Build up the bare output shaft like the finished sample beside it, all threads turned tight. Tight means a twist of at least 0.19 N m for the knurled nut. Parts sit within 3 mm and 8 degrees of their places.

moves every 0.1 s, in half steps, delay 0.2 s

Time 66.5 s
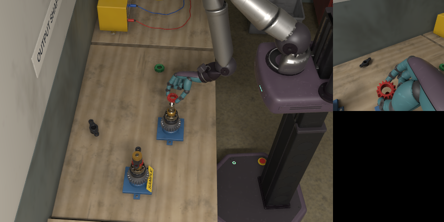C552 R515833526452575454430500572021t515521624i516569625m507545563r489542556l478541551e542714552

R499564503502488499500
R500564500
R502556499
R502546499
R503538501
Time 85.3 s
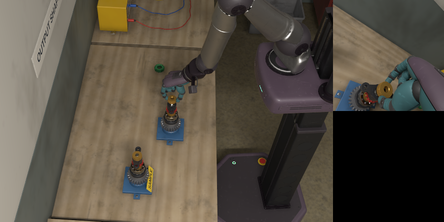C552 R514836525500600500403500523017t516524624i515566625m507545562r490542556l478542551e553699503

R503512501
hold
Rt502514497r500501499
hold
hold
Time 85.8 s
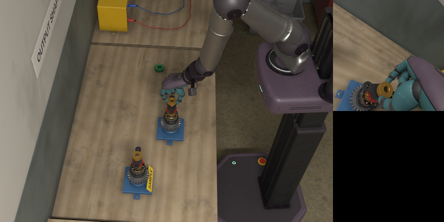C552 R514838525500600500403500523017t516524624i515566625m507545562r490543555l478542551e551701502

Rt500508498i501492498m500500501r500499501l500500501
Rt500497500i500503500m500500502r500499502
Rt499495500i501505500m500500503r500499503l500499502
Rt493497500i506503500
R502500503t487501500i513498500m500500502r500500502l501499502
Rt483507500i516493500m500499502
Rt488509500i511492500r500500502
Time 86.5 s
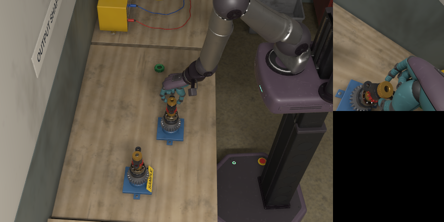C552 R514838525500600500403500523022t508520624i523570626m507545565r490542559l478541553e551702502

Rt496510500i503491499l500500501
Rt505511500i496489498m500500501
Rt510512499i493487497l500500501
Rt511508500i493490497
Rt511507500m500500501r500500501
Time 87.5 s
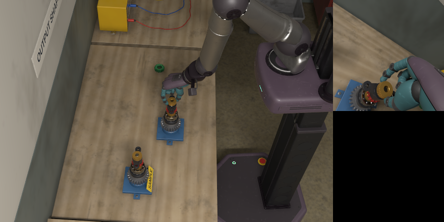C552 R514838526500600500403500523012t505527624i526564626m507544568r490542561l478541555e551702503

Rt512512496i494488496
Rt510514496
Rt505500500i498500500
Rt503497500i499503500
Rt501496500i499504500
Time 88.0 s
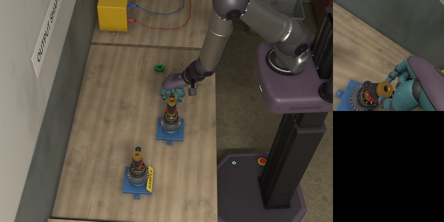C552 R514838526500600500403500523018t516523624i515568626m507544568r490542562l478541556e551702502

Rt496497500i502503500
Rt488500500i510500500m500500501
Rt482505500i516495500
Rt483509500i515492500
Rt492509499i508491499
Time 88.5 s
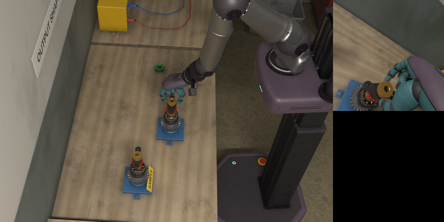C552 R514838525500600500403500523021t505521625i525569626m507544569r490542562l478541556e551702502

Rt502511499i499489498
Rt509512499i494487497
Rt510512499i493488497
Rt511507500i493491497
Rt512507500
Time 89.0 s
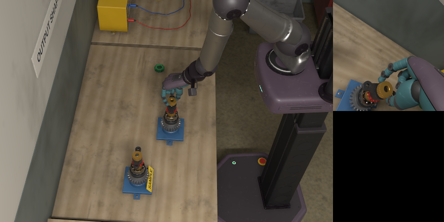C552 R514838525500600500403500523005t499532624i532559626m507544569r490542562l478541556e551702502

Rt513507499i492491496
Rt513508498i491491496
Rt514509497i491491496
Rt514510497i492489496
Rt512512497i493488496
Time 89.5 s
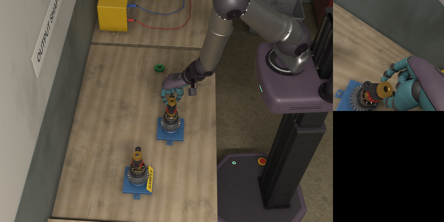C552 R514838525500600500403500523014t506526625i524565626m507544569r490542562l478541556e551702503

Rt511513496
hold
Rt503498500i498502500
Rt502495500i499505500
Rt499496500i500504500
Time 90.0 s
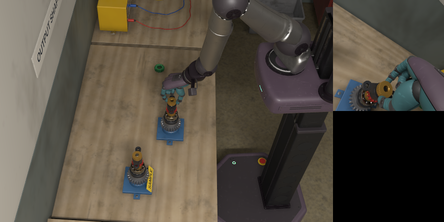C552 R514838526500600500403500523017t517523624i515567626m507544569r490542562l478541556e551702502

Rt492498500i508501500
R501500502t484503500i515497500
Rt482508500i517493500
Rt488510500i511492500
Rt497510500i502490499
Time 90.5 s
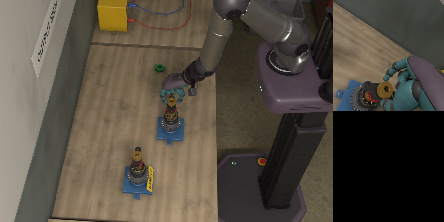C552 R514838525500600500403500523018t502523625i529567626m507544569r490542562l478541556e551702502

Rt506512499i495488497
Rt510512498i492487496
Rt511508500i493491497
Rt512507500
Rt512507499i493491496
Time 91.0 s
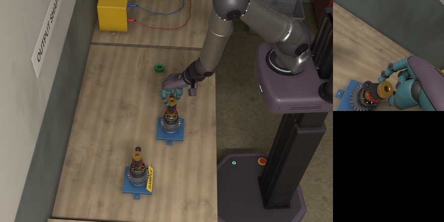C552 R514838525500600500403500523006t499531624i531560625m507544569r490542562l478541556e551702502

Rt513508498i492491496
Rt513509498i491491496
Rt514510497i492490496
Rt513512497i493489496
Rt512513496i495488496
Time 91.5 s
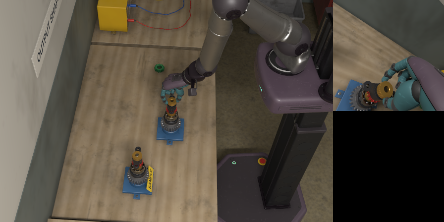C552 R514838525500600500403500523015t508525625i522565626m507544569r490542562l478541556e551702502

Ri497487496
Rt504499500i497501500
Rt502496500i498504500
Rt501496500i499504500
Rt495497500i504502500
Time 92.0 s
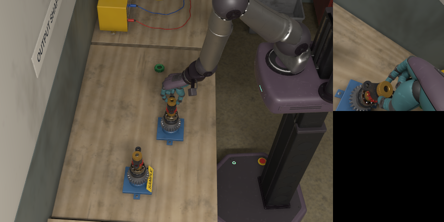C552 R514838525500600500403500523020t517522625i515568626m507544569r490542562l478541556e551702502

Rt487501500i512499500
Rt482506500i517494500
Rt484509500i514492500
Rt494510499i506491499
Rt504512499i498489498
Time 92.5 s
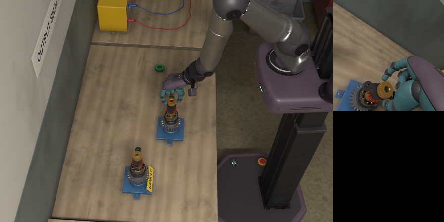C552 R514838525500600500403500523013t497526625i533564626m507544569r490542562l478541556e551702502

Rt510513499i493487497
Rt512508500i493490497
Ri493491497
Rt512507499i493491496
Rt512508498i492491496
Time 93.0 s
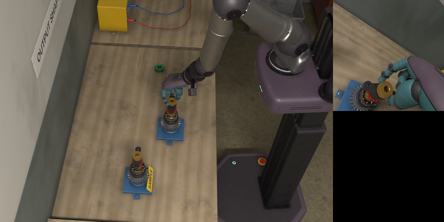C552 R514838525500600500403500523007t500530625i531560626m507544569r490542562l478541556e551702502

Rt513509498i491491496
Rt513510497i491491496
Rt513511497i492490496
Rt512513496i494488496
Rt510513496
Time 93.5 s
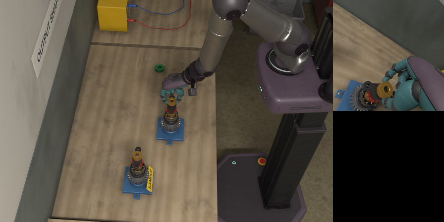C552 R514838525500600500403500523016t511524625i519566626m507544569r490542562l478541556e551702502

Rt505500500i497500500
Rt503498500i498503500
Rt502496500i499504500
Rt498497500i502503500
Rt490499500i509500500
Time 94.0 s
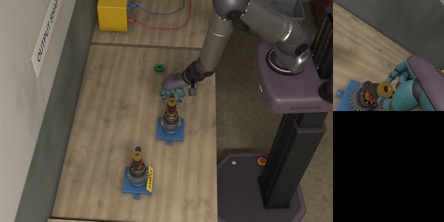C552 R514838525500600500403500523021t517521624i514569626m507544569r490542562l478541556e551702502

Rt483504500i515496500
Rt482508500i516492500
Rt490509499i510492499
Rt500511499i501490498
Rt508512499i494488497
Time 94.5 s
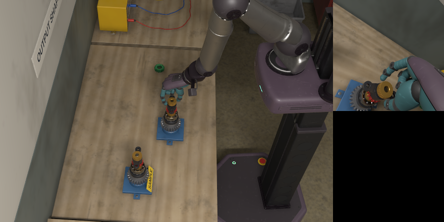C552 R514838525500600500403500523010t497528624i534562625m507544569r490542562l478541556e551702502

Rt510512499i492488497
Rt511508500i493491498
Rt511508500i493491497
R502500503t512508499i493491496
Rt513509498i492491496
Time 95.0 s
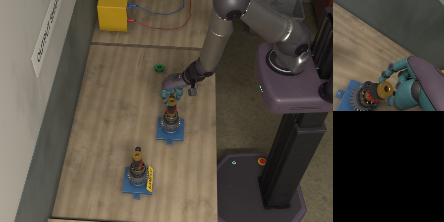C552 R514838525500600500403500523008t500529625i530561626m507544569r490542562l478541556e551702502

Rt514509497i492491496
Rt514510497i492490496
Rt513512497i493489496
Rt511513496i494488496
hold
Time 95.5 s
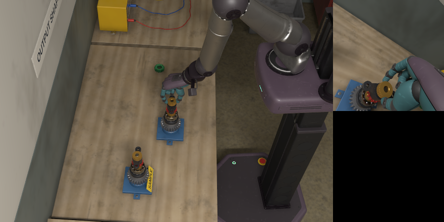C552 R514838526500600500403500523016t513524625i518566626m507544569r490542562l478541556e551702502

Rt503499500i498501500
Rt501496500i499504500
Rt500496500i500504500
Rt493498500i506502500
R501500502t485502500i513498500
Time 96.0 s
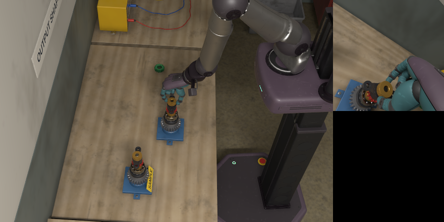C552 R515838525500600500403500523021t517521624i515570625m507544569r490542562l478541556e551702502

Rt481507500i517493500
Rt486509500i512492500
Rt496510499i504491499
Rt505512499i496489498
Rt510512499i493487497
